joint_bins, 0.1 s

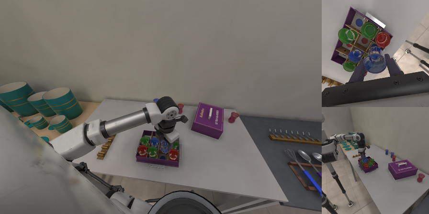R joints -102 93 76 141 77 96 -16, 494 155 167, 0 0 -100, -40 -92 0, 49. Torso joints 633. Base. Camera 243 41 633, 66 37 -65, 49 -87 0

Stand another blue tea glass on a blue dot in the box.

127 128 128 128 128 128 129 99 128 128 128 128
